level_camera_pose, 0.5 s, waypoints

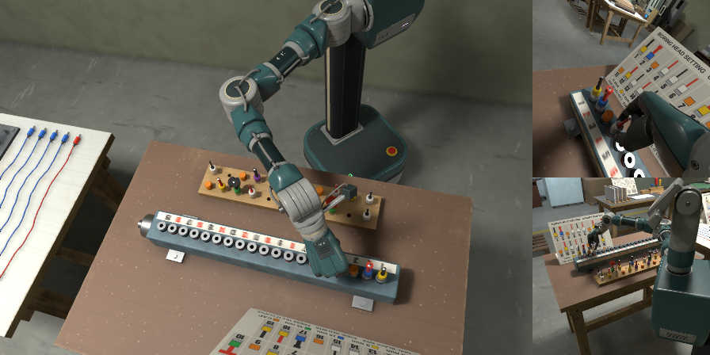R 44 960 280, 16 99 5, 33 -1 -95, 6, tips 15 31 124, 16 60 125, 6 45 63, -10 42 56, -22 42 51. Base. Camera 1874, -12 87 47, 99 13 0
R511740320516599505533499405006t500500500i500500500m500500500r500500500l500500500 B500500500

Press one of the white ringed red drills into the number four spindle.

R511744320516599505533500405000t503527489i504474488r499500500l501499501
